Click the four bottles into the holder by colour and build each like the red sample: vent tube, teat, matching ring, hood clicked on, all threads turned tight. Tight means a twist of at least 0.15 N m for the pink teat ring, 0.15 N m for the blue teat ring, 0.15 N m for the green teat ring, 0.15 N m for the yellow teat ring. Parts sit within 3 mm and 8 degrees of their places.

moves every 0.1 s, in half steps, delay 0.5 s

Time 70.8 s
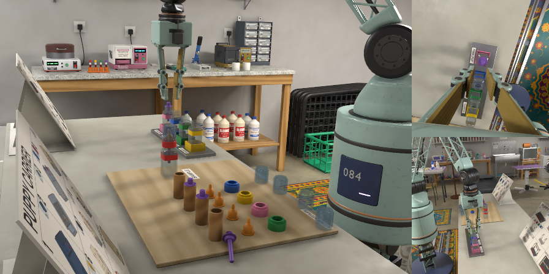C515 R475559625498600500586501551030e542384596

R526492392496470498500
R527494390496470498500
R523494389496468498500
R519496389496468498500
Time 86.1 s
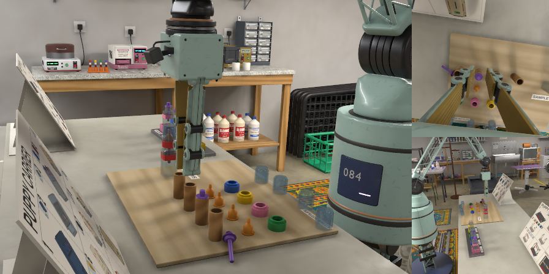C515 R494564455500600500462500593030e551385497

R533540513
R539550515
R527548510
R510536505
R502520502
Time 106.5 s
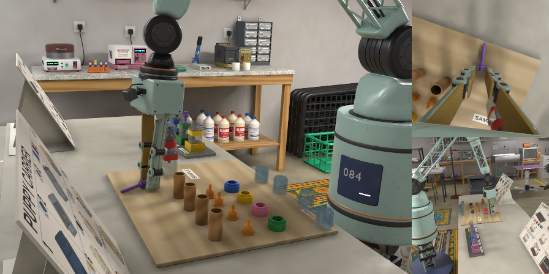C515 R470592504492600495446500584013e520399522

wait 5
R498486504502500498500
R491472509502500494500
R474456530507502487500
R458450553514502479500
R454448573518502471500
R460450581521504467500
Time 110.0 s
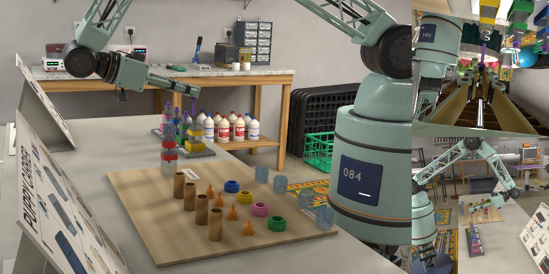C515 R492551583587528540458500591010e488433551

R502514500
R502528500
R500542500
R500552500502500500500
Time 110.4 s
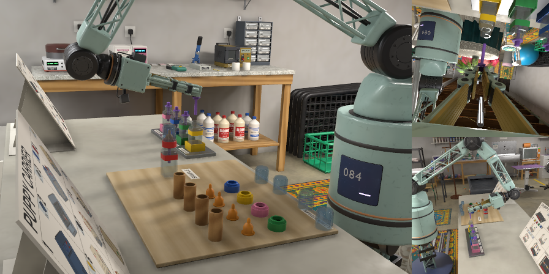C515 R492551583588527540459500591010e488434552

R502558500
R500554500
R500542500
R500528500
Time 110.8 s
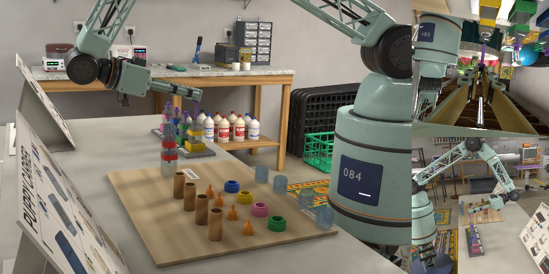C515 R493557583588526540459500591010e486437552

R500516500
R500510500
hold
R502502500
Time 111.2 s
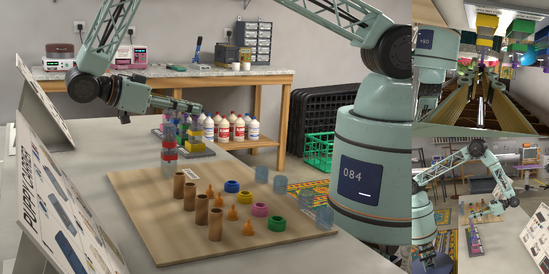C515 R493568583588525540459499591010e481446551

hold
hold
R500500500
hold
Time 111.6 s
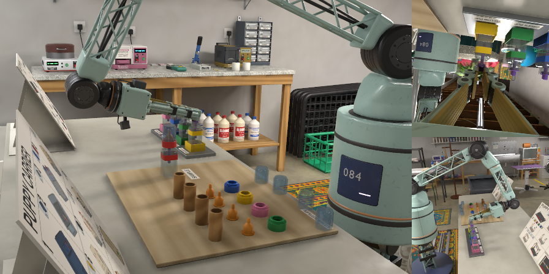C515 R492570583588526540459499591010e481448551

hold
hold
R500500500500500500516
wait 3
R500494500500500500508
R500480500
R503464486498496506500
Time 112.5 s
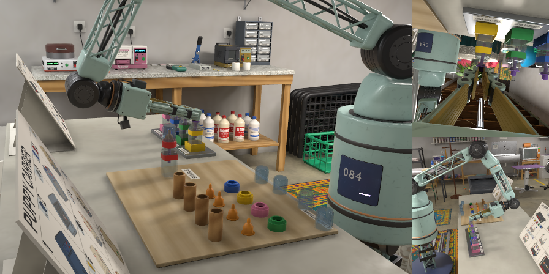C515 R492570583588526540458499591021e481448551

R508456454493488515500
R510458425488480523500
R511470413484476527500
R511482413482476527500
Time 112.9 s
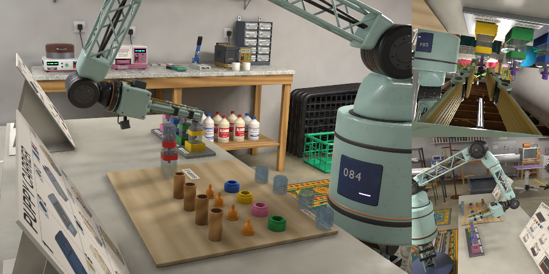C515 R493569583588526540458500591035e481446551

R511490415482478525500
R508494416480478525500
R508498418478478524500
R510498423476480524500
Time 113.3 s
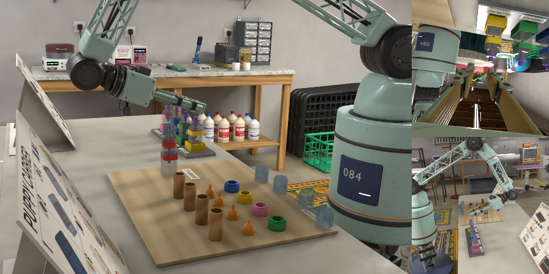C515 R494561572579539547449499586035e494426537

R508502424474480522500
R510504427472480522500
R510506425472480520500
R510508427472478520500
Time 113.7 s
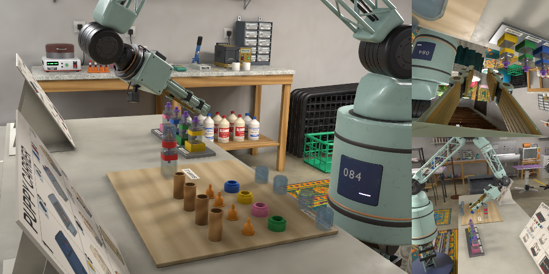C515 R496559554561558555434499575035e510409523

R508510426471478518500
R510510427469478516500
R508512426469478516500
R508514424469478514500
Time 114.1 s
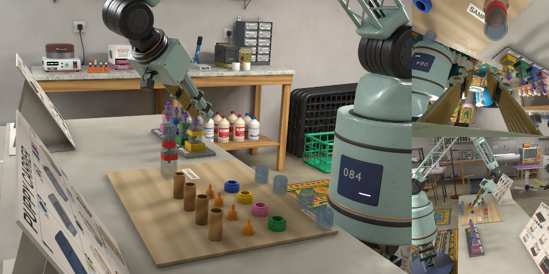C515 R499559536538577551421499561035e526396516

R508516422467478513500
R508520420467478511500
R512522419465478509500
R510528417465478507500
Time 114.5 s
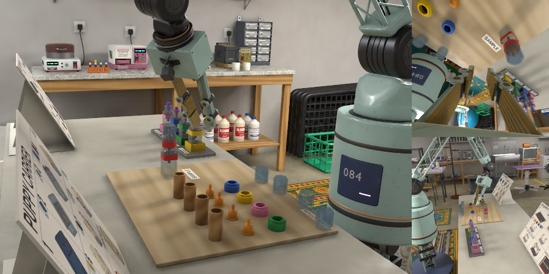C515 R500562522522588542412499547035e540386513

R508534416465478505500
R508538424469482506500
R506534446476486504500
R505524466482492501500
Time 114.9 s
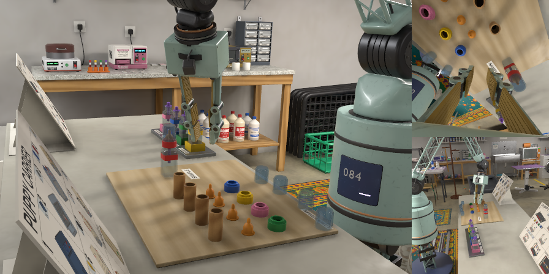C515 R503565505507596526405499531035e549381511

R501514482488496499500
R501508492
hold
hold
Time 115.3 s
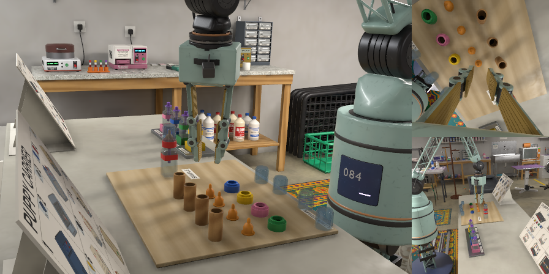C515 R505573487499600505401498515035e549382508

hold
R501508510
R502518522
R503532536
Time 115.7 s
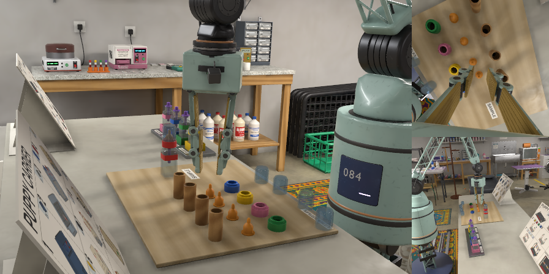C515 R505575484499600501401499514035e548383508

R505544540
R504554528
R501554512
R500544500
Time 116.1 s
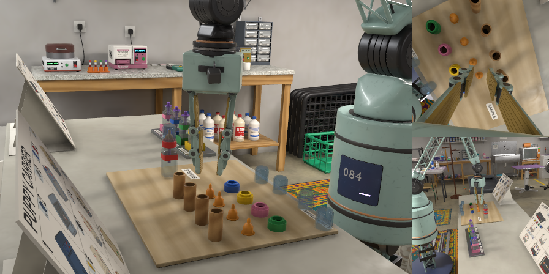C515 R506577487500600500401499514035e546384509

R500530500
R500516500
R500508500
hold
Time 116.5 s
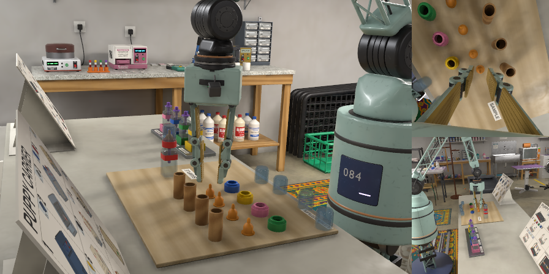C515 R506588493500600500401500514035e537390508

hold
R500500500
R500502500500500500478
hold
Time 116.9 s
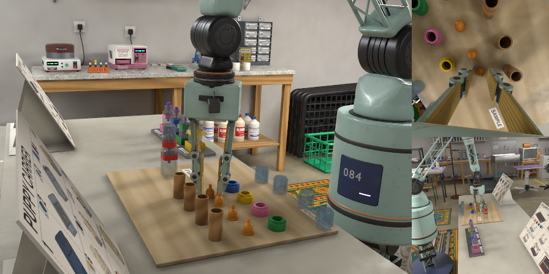C515 R506592493500600500401500514035e533394506

R500500500
hold
hold
hold
hold
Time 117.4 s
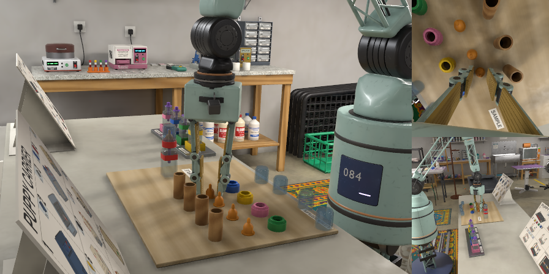C515 R506592492500600500401500514033e533394506

hold
R500484502
R497466510
R492446531500504500500
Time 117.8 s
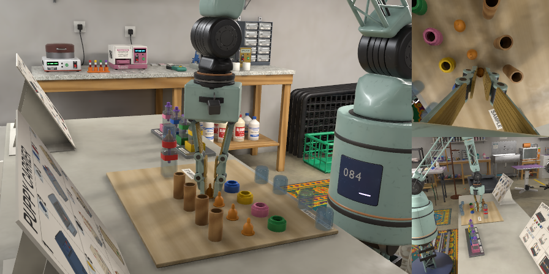C515 R506592492500600500401499514015e533394506

R486434555500506500500
R480432575500508500500
R477440585500508500500
R473452592500508498500
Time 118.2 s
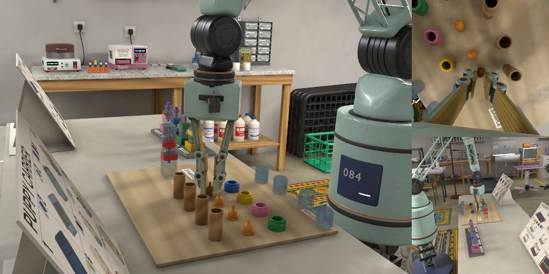C515 R506589493499600500401499514015e536391508

R473456596502510498500
R470462598504510500500
R472468600504510500500
R472470602504510500500
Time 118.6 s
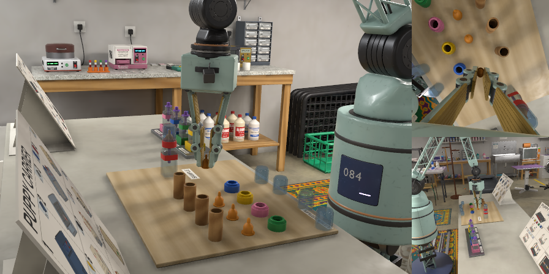C515 R502575508499600499402499519015e544381524

R470474602504510500500
R470476602506512500500
R470480604506512500500
R472482604506512500500
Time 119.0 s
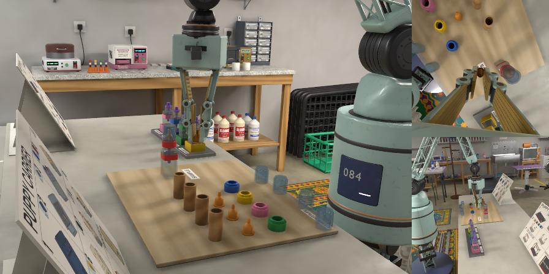C515 R496566528499600498403500526015e547376540

R470482606504510500500
R470484606504510500500
R470488606506512500500
R470490604506512500500
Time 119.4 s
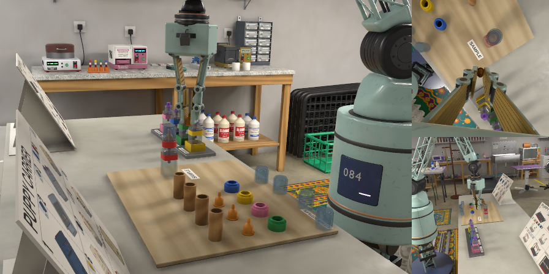C515 R489560553500600498406500535015e549374554

R470492606506510500500
R470494608504510500500
R470496606504510500500
R470498608506510500500
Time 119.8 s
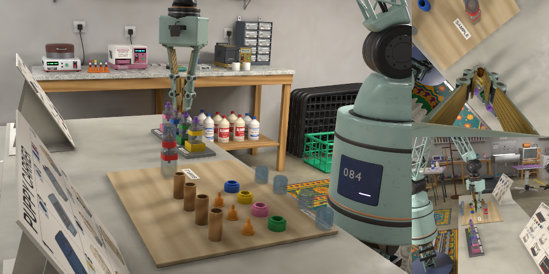C515 R484557572500600498409501541015e549374566

R470500608506510500500
R468504606504510500500
R470508604504510500500
R470512602506508500500
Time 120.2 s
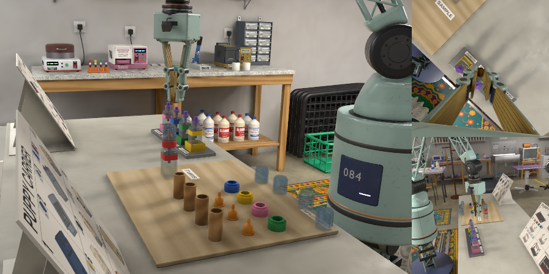C515 R477555598500600498413501549015e547377578

R473516594506508502500
R478516571
R486514545
R492510521504502500500
